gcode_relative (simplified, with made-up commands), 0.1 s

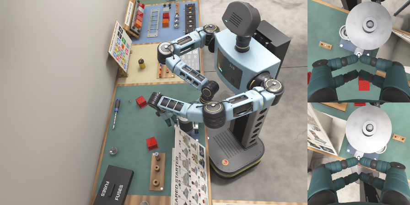R 324 40 957, 30 -6 -95, -18 -98 0, 1, tips 19 -8 110, 19 9 110, -19 7 109, -19 -7 109. L 451 -18 956, -30 5 -95, 19 98 -1, 1, tips 19 9 110, 19 -8 110, -19 -8 109, -19 7 110. Base. Camera 696 677 2124, -14 -59 -80, -89 42 -16

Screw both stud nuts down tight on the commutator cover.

T1 G91 G1 X0.2 Y2.7 Z0.2 A0.0 B0.0 C-9.9 S0.0
T1 M100 (thumb) 0.0 -0.5 -1.2
T1 M100 (index) 0.0 -0.4 -1.7
T1 M100 (middle) 0.0 -0.2 -1.9
T1 M100 (ring) 0.0 0.2 -1.8
T2 G91 G1 X-0.3 Y-3.0 Z-0.4 A-0.1 B0.0 C-9.7 S0.0
T2 M100 (index) 0.0 0.4 -0.9
T2 M100 (middle) 0.0 0.6 -2.0
T2 M100 (ring) 0.0 -0.2 -1.1
